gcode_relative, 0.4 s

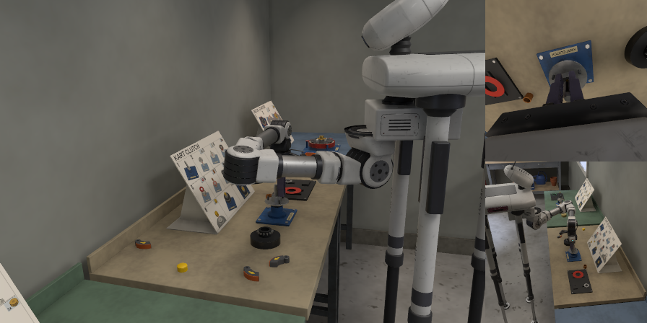R 495 -224 97, -1 0 -100, 18 98 -1, 13. Base. Camera 412 1125 584, 15 -95 -26, -99 -15 -4

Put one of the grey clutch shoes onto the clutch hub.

G91 G1 X-2.9 Y0.5 Z8.8 A0.0 B0.0 C0.0 S13.6
